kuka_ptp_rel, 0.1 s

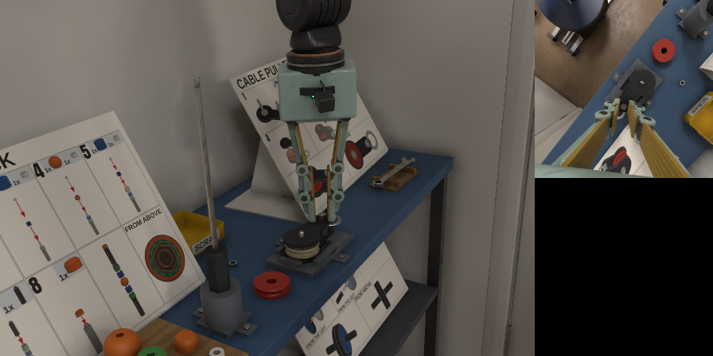R joints 22 43 108 0 30 37, 721 -276 69, -1 0 -100, 86 51 0, 20. Torso joints 47. Camera 272 506 495, 54 -75 -38, -83 -56 -7

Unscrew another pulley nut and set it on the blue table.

PTP_REL {A1 -0.16, A2 -0.05, A3 0.26, A4 -0.56, A5 -0.56, A6 9.31}
